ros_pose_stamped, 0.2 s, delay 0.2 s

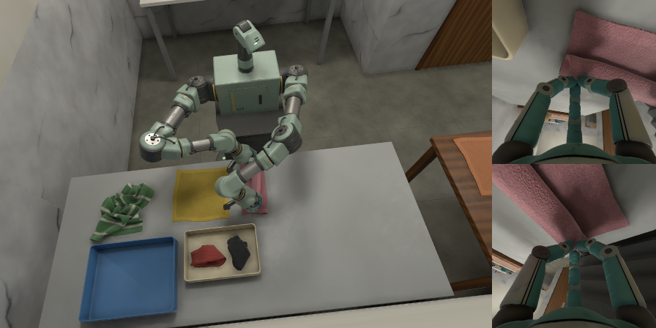R 318 -10 859, 0 45 -89, -97 -22 -12, 4, tips 0 -8 147, 9 7 146, -9 6 147. L 520 -14 860, 0 46 -89, -71 -62 -32, 0, tips 0 15 144, 5 -1 146, -4 0 145. Base. Camera 955 -42 2029, -48 0 -88, 9 99 -5
right_pose: {position: {x: 0.3179, y: -0.0097, z: 0.8590}, orientation: {x: -0.769, y: 0.595, z: 0.142, w: 0.185}}
right_gripper: {position: 0.0043}
right_thumb: {thumb_x: 0.0000, thumb_y: -0.0077, thumb_z: 0.1467}
right_index: {index_x: 0.0095, index_y: 0.0071, index_z: 0.1461}
right_middle: {middle_x: -0.0090, middle_y: 0.0062, middle_z: 0.1471}
left_pose: {position: {x: 0.5198, y: -0.0141, z: 0.8603}, orientation: {x: -0.897, y: 0.374, z: 0.089, w: 0.218}}
left_gripper: {position: 0.0002}
left_thumb: {thumb_x: 0.0000, thumb_y: 0.0149, thumb_z: 0.1440}
left_index: {index_x: 0.0051, index_y: -0.0009, index_z: 0.1463}
left_middle: {middle_x: -0.0043, middle_y: -0.0003, middle_z: 0.1454}
base: {forward: 0.0000, left: 0.0000, turn_left: 0.000}

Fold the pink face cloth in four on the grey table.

right_pose: {position: {x: 0.3173, y: -0.0263, z: 0.8522}, orientation: {x: -0.769, y: 0.595, z: 0.142, w: 0.185}}
right_gripper: {position: 0.0308}
right_thumb: {thumb_x: 0.0000, thumb_y: 0.0194, thumb_z: 0.1283}
right_index: {index_x: -0.0209, index_y: -0.0117, index_z: 0.1199}
right_middle: {middle_x: 0.0233, middle_y: -0.0133, middle_z: 0.1187}
left_pose: {position: {x: 0.5199, y: -0.0350, z: 0.8527}, orientation: {x: -0.897, y: 0.374, z: 0.088, w: 0.217}}
left_gripper: {position: 0.0279}
left_thumb: {thumb_x: 0.0000, thumb_y: -0.0057, thumb_z: 0.1319}
left_index: {index_x: -0.0266, index_y: 0.0158, index_z: 0.1176}
left_middle: {middle_x: 0.0261, middle_y: 0.0153, middle_z: 0.1176}
